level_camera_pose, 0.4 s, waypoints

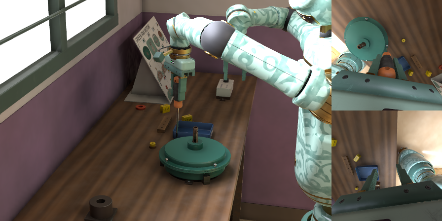R 251 610 1857, 0 100 0, 100 0 -4, 52. L 45 589 1611, -2 100 -2, -47 0 88, 33. Base. Camera 801, 0 37 93, 100 -1 0
R563653714500600500600500496052 L511647653498600498453500588033 B500500500

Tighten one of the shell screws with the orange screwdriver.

R563652714500600499600500496052 L511649653498600498451500587023 B500500501
